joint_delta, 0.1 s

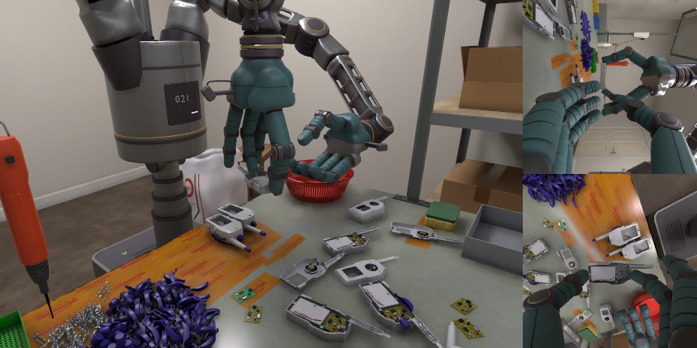R joints 5 53 -1 94 -35 36 -130, 717 -228 164, 0 -1 -100, -90 44 0, 90, tips 0 -61 232, 37 125 232, 0 57 235, -37 125 232. L joints 34 97 35 54 20 76 48, 718 -61 168, -12 -99 0, 0 0 100, 39, tips 0 35 231, 37 -33 234, 0 -33 234, -37 -33 234. Torso joints 222. Camera 1157 -752 415, -61 71 -35, 77 64 -2

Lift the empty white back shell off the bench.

R501489535523460514404485t500511499i500500500m500483498r500500500 L500499500501500499500501i500500500m500500500r500500500
